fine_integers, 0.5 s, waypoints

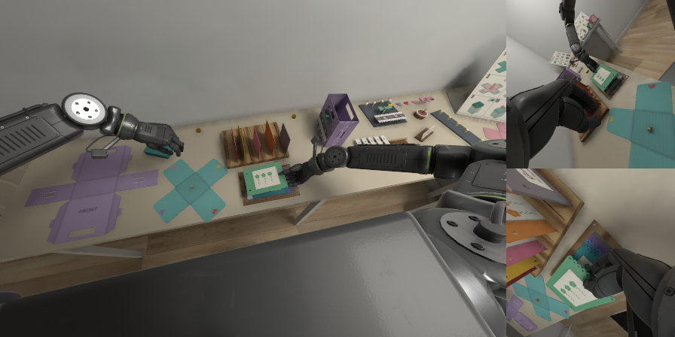R 384 -174 866, 7 98 -17, 13 -18 -98, 0, tips 14 38 102, 18 48 103, 4 46 102, -10 54 102, -23 56 92. L 455 159 1004, 10 -14 -99, 17 98 -12, 12, tips 12 -27 105, 19 -51 106, 6 -52 105, -9 -34 55, -18 -33 50. Base. Head -12 60. Camera 119 -14 1419, 49 -10 -87, -20 -98 0
38415,-17371,86567,-17470,-568,-1558,0,1403,3786,10168,1760,4760,10309,372,4607,10160,-1031,5445,10210,-2349,5624,9190,45517,15902,100401,2470,30127,-1973,1180,1218,-2699,10458,1944,-5120,10578,556,-5157,10545,-858,-3382,5543,-1816,-3258,4995,0,0,0,-2049,10478

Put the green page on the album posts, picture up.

38422,-17204,85911,-17471,-571,-1559,0,1491,5100,9496,1720,4035,10004,394,4124,9920,-1033,5440,10212,-2343,5621,9192,45505,15885,100406,2471,30127,-1975,1197,1226,-2676,10459,1946,-5114,10578,554,-5164,10543,-862,-3389,5546,-1791,-3255,5004,0,3,0,-2059,10472
